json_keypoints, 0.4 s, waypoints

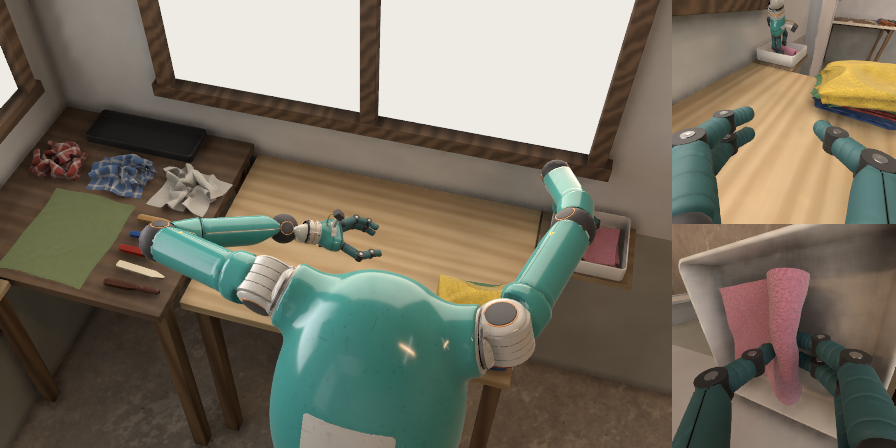R 663 -388 807, 5 -45 -89, 3 89 -45, 15, tips 0 -16 145, 12 16 147, -12 16 146. L 418 118 892, 39 -86 -35, -91 -41 0, 59, tips 0 39 145, 12 -38 147, -12 -38 146. Base. Camera -818 -209 2407, 63 21 -75, 30 -95 -2
{"right": {"points": [656.7, -333.9, 914.1, 662.0, -403.8, 815.1, 663.1, -372.1, 799.2], "thumb": [0.0, -16.5, 145.3], "index": [11.5, 16.1, 146.7], "middle": [-11.5, 16.0, 146.4]}, "left": {"points": [371.4, 221.1, 933.7, 381.4, 102.2, 891.9, 453.9, 134.7, 892.2], "thumb": [0.0, 38.8, 145.3], "index": [11.5, -37.7, 146.7], "middle": [-11.5, -37.8, 146.4]}, "base": [0.0, 0.0, 0.000]}

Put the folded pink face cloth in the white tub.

{"right": {"points": [656.6, -322.7, 920.4, 661.7, -400.3, 825.6, 663.4, -355.4, 802.4], "thumb": [0.0, -25.0, 145.6], "index": [11.5, 23.1, 146.8], "middle": [-11.5, 23.1, 146.8]}, "left": {"points": [370.6, 220.4, 933.1, 381.5, 101.6, 891.4, 454.0, 134.6, 892.1], "thumb": [0.0, 38.5, 145.4], "index": [11.5, -37.9, 146.7], "middle": [-11.5, -38.4, 146.4]}, "base": [0.6, -0.8, 0.000]}
